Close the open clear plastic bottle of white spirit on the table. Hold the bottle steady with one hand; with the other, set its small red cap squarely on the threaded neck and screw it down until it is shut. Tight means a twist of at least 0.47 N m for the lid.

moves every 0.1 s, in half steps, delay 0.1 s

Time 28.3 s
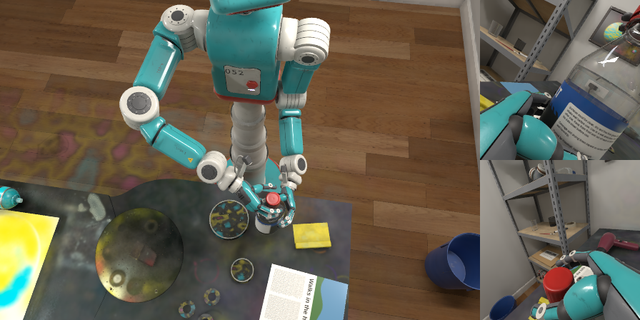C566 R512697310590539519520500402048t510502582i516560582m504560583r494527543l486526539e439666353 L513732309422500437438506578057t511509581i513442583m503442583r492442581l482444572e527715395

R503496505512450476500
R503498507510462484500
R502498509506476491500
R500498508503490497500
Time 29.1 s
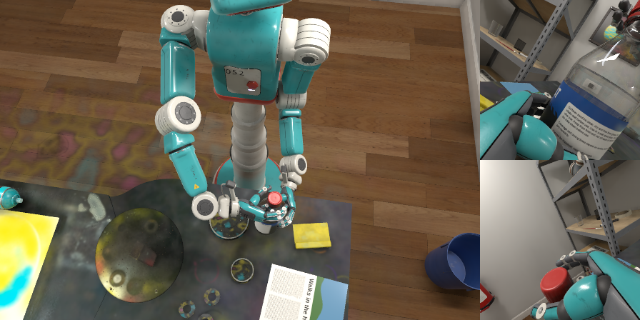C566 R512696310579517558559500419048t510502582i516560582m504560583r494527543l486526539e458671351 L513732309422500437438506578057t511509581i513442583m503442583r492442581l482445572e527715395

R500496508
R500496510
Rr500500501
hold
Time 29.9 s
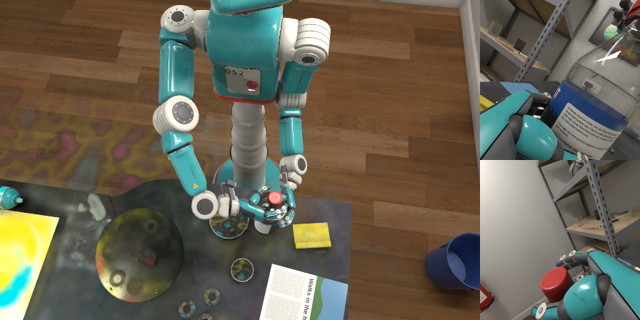C566 R512696311579517558559500419046t510503582i516558582m504559583r493527544l485526539e457671350 L513732309422500437438506578057t511509581i513442583m503442583r492442581l482445572e527715395

Rt500503500i500495500m500495500
Rt500503500i500495500m500495500 Lm500514497l499502500
Rt500503500i500495500m500495500
Rt500504500i500494500m500495500
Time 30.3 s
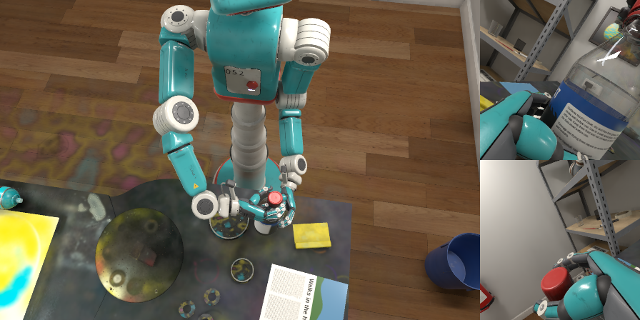C566 R512696311579517558559500419035t510506582i516551583m504552583r493527543l485526539e457671350 L513732309422500437438506578057t511509581i513442583m503442583r492442581l482445572e527715395

Rt500504500i500499500m500495500 Lt499463499l500501500
Rt500504500i500501500m500494500
Rt500502500m500499500
Rt500507499i499494499m500496498
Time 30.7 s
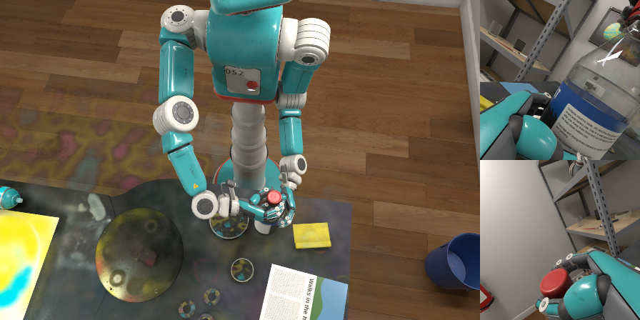C566 R512696311579517558559500419029t510510582i516549583m504548583r493526543l485526539e457671350 L513732309422500437438506578057t510509581i513442583m502442583r492442581l481445572e527715395

Rt501514497i499490498m500493497r500500499l501500499
Rt501518495i499488497m500490496r500500498l501500498
Ri499490498
Rt501519496i499490498m500490497r500500498e500512502
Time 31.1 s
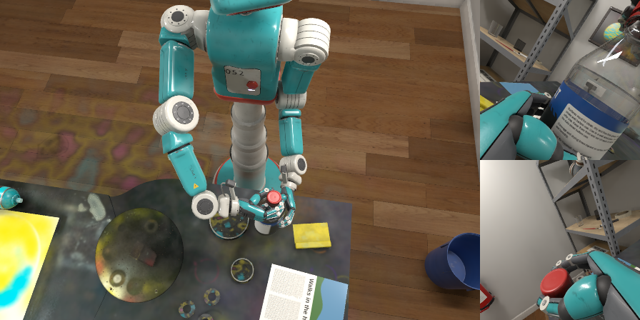C566 R512696311579517558559500419025t510511582i516546583m504547583r493527542l486526538e457671350 L513732309422500437438506578057t510509581i513442583m502442583r492442581l481445572e527715395

Rt501519495l500500498
Rr500500498e497518503
hold
R499496506e499518504
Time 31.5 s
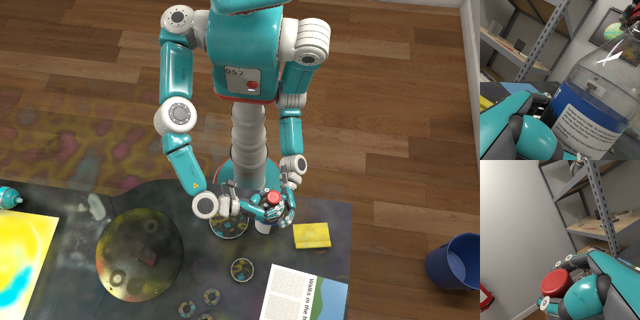C566 R512696311579517558559500419024t510511582i516545583m505546583r493527540l486526536e456673351 L513732309422500437437506578057t510509581i513442583m502442583r492442581l481445572e527715395

Rr500500498l500500498e499520506
R499496506498514498500
R498498508498532498500
R498496510498548498500
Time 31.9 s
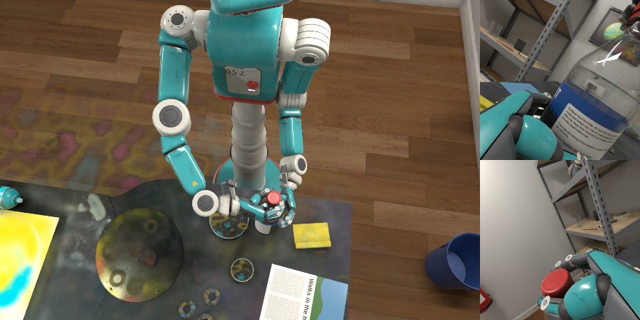C566 R512696310582517555556500417024t510512582i516545583m505546583r493527538l486526534e452676352 L513732309422500437437506578057t510509581i513442583m502442583r492442581l481445572e527715395

R498496508498560500500
R498496508500564500500
R500494508500564498500t503518496i499491497r500501499l500501500
R502494509498566498500
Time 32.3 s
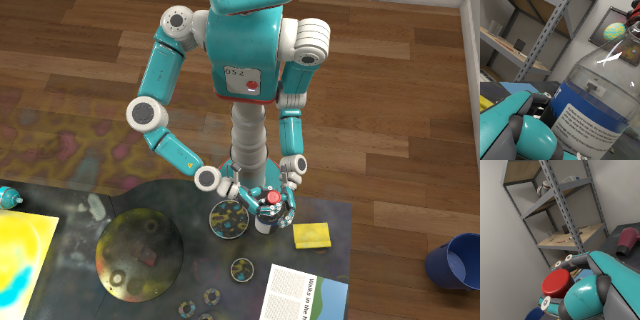C566 R512696310597518518518500402024t509512582i516545583m505546583r493527538l486526534e438680357 L513732309422500438438506578057t510509581i513442583m502442583r492442581l481445572e527715395

R501494506498566498500
R501492506498566498500e538564531
R501492506498566498500e554552524
R501492504498566498500t505518495e567544519
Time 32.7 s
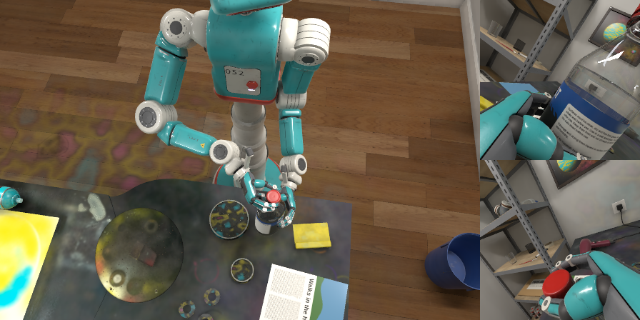C566 R512697310594518471470500405023t508512582i515545583m504546583r493529537l485527534e440695365 L513731309422500438438506578057t510509581i514442583m502442583r492442581l481445572e527715395

R501492504498566498500e577534515
R503492507498566498500e584522511
R503494507498566498500t507518496e580502498
R503494507498566498500e576480482
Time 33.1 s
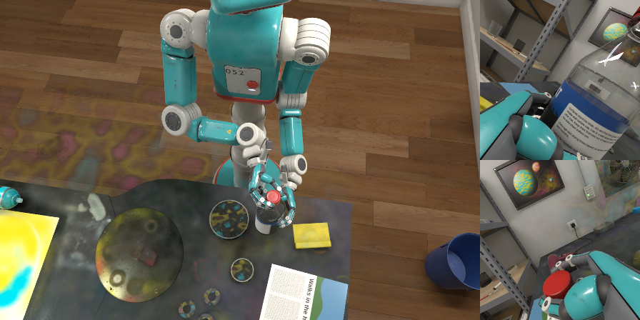C566 R511697309569518430429500430023t508512581i515545583m504546583r493529537l485527534e456703369 L513731309422500438438506578057t510509581i514442583m503442583r492442581l482445572e527715395

R503494505498564498500e576464474
R501494506498558498500e569460477
R499494506498548500500
R497492505500530500500
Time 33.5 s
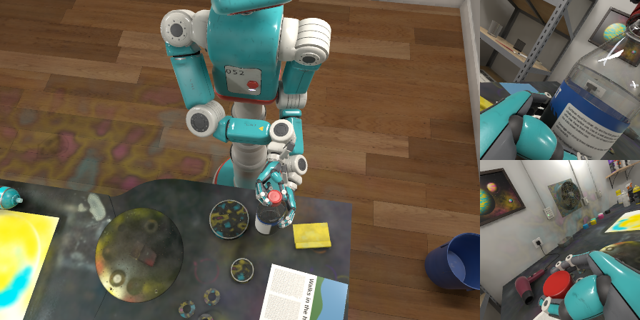C566 R511697309530517406405500469023t508512582i515545583m504546583r493529537l485527534e471697365 L513731309422500438438506578057t511509581i514442583m503442583r492442581l482445572e527715395

hold
Rt508519495m499491496
R497496503
hold
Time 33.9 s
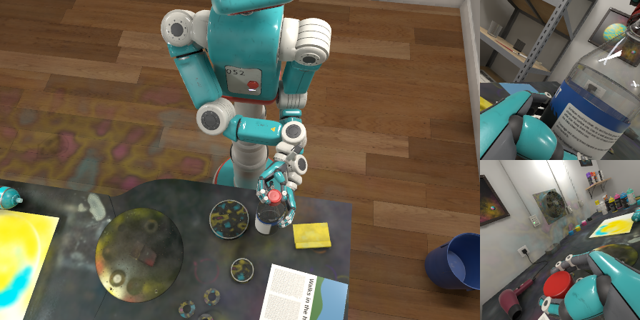C566 R511697309518518403402500482023t508512582i515545583m504546583r493529537l485527534e476695366 L513731309422500438438506578057t511509581i514442583m503442583r492442581l482445572e527715395

Rt507516497i499493498m500492497
Rt503507499i500497499m500497499
Rt500499500i500501500m500501500
Rt500497500i500503500m500503500 Lt500463499l501501501
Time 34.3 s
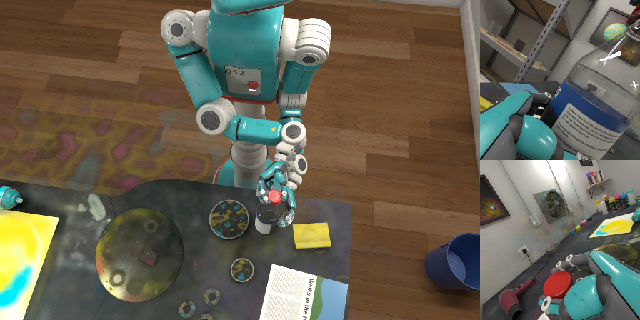C566 R511697309518518403402500482024t508512582i515545583m503546583r493529537l485527534e476695366 L513731309422500438438506578057t511509581i514442583m503442583r492442581l482445572e527715395

Rt501496500i500505500m500505500
Rt502489500i500514500m500513499r500499502l500500501 Ll501503501
Rt502491500m501512499l501498502
Rt501495500m501507500r500500503l501499504
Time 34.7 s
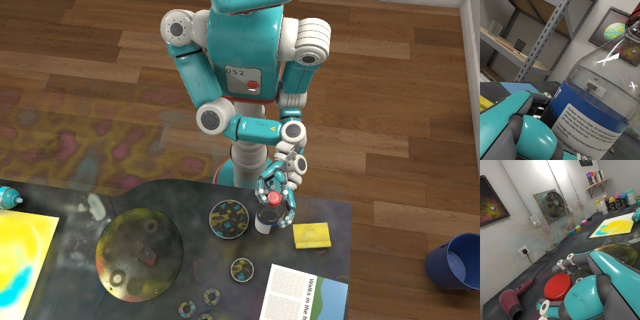C566 R511696309518517403402500482035t508506582i515551583m503553583r493528538l485527534e476695366 L513732309422500437437506578057t510509581i514442583m502442583r492442581l482445572e527715395

Rr500500503l500500502
R498500502500486500500t500501500l500500501e477500491
R496500501500466500500l500499502
R494500501500448502500r500500501
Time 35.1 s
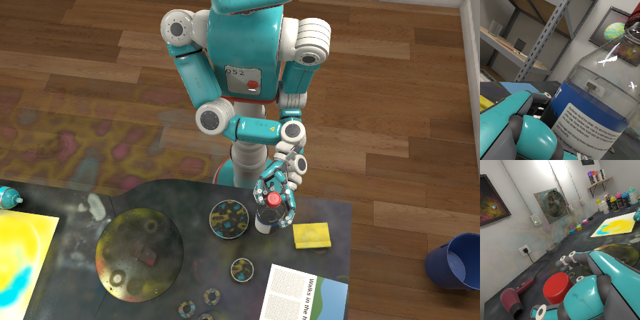C566 R511696309522518404402500478048t509501582i515560583m504560583r493528541l486526537e475695365 L513732309422500437438505578057t511509581i513442583m502442583r492442581l482445572e527715395

R496500501500436502500l500500501
R498500502500430502500l500501501e409508502
R498500502502430502500
R498500502502430502500e422500511
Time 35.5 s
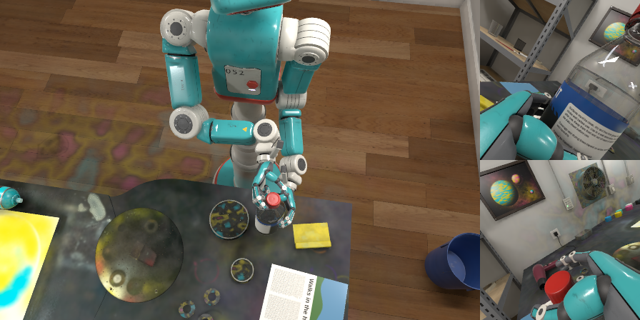C566 R511697309561518423421500438048t509502582i515560583m504560583r493528542l486526539e457698364 L513732309422500437438506578057t511509581i513442583m502442583r492442581l482445572e527715395

R500500500500428500500r500499501e435498514 Lm501514497l500501500
R502500500500428500500e444482504
R502500500500428502500
R502500500500428502500
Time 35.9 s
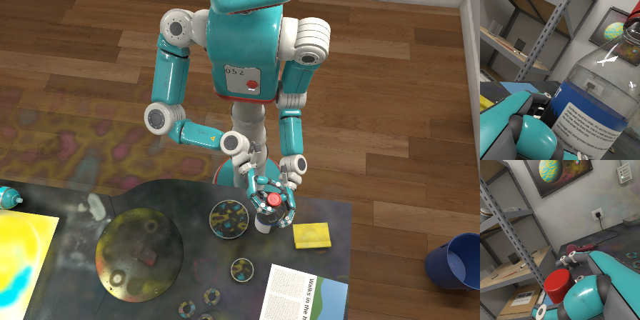C566 R512697310592518464463500407048t509502582i515560583m504560583r493527543l485526539e442696366 L513732309422500437438505578057t511509581i513442583m502442583r492442581l482445572e527715394

R502502500502428500500
R500500502502438500500r500500501
R500498502500448500500
R501498504500466502500
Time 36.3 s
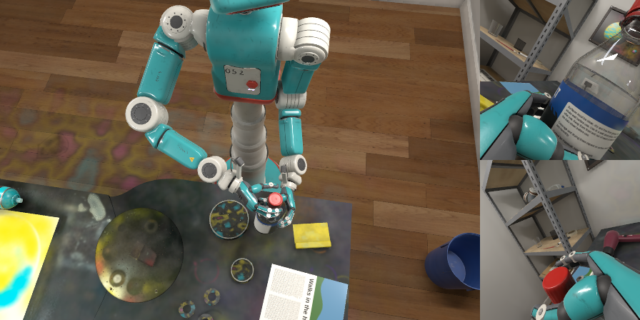C566 R512697310598517512512500401048t509502582i515560583m504560583r493527543l486526539e437681358 L513732309422500437438505578057t512509581i513442583m502442583r492443581l482445572e527715394

hold
hold
hold
hold
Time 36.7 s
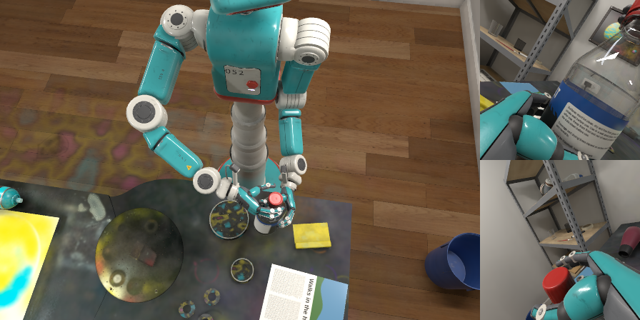C566 R512696310595518527527500404048t509502582i515560583m504560583r493527544l486526539e439677356 L513732309422500437438505578057t512509581i513442583m502442583r492443581l482445572e527715395

hold
R502500502
R504500501 Lt498463499l500502500
Rr500499500
